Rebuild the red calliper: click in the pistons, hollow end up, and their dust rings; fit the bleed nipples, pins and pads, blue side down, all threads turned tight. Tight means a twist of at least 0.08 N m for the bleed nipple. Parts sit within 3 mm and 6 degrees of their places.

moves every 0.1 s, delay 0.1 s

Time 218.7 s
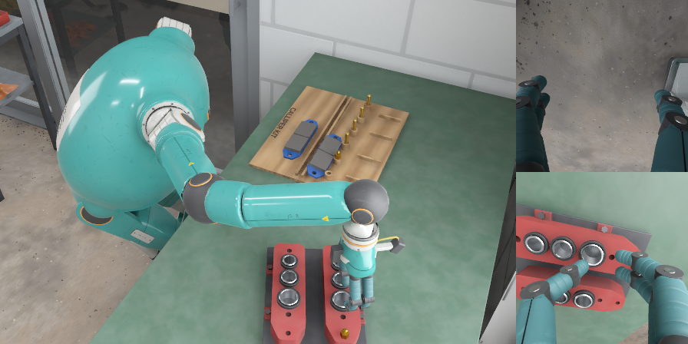C543 R538707401500600499526499404032t500475646i512524647m488524646e473674425 L434893644501600500509500400126t500575645i512426647m488426647e411765660

R505496569502467500500
R505496569501467500500
R506497570501467500500
R505498570501466500500e522517501
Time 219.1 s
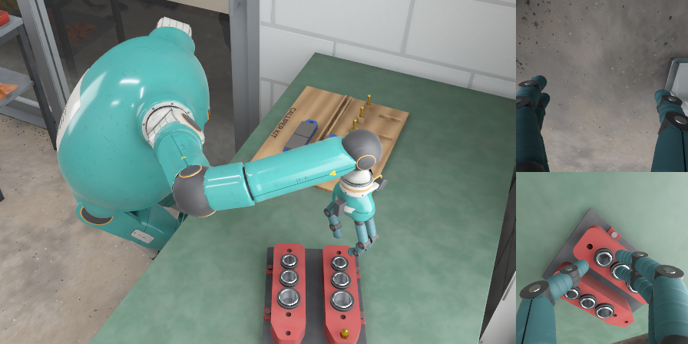C543 R540706430500600499568499427032t500475646i512524647m488524646e469670425 L434893644501600500509500400126t500575645i512426647m488426647e411765660

R506499569501466500500e529519504
R506499569501467500500
R505501569501467500500e541518514
R505502569501467500500e538507518
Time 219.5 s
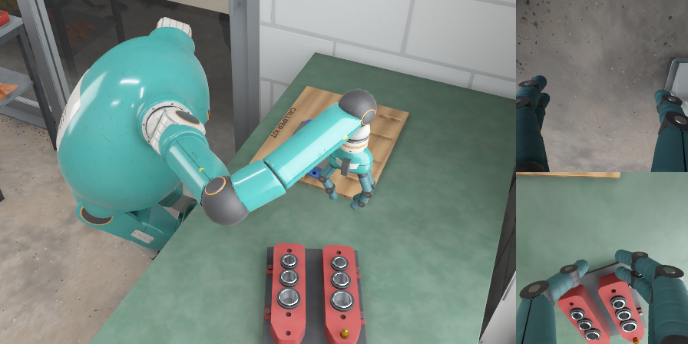C543 R542706460500600500595500468032t500475646i512524647m488524646e481678427 L434893644501600500509500400126t500575645i512426647m488426647e411765660

R505503569500467500500e537497523
R504503568500467500500e535492526
R504505568501467500500e533488529
R504510565501469500500e531488531
